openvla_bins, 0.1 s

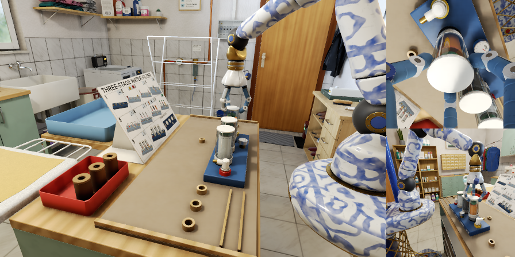R 150 -75 865, -2 93 37, 26 36 -90, 51, tips 0 -33 146, 29 17 145, -30 17 146. Base. Camera 422, 2 -93 -37

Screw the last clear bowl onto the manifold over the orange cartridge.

128 130 129 128 128 128 65 128 128 128 128 128 128 128 128 128 128 128 128
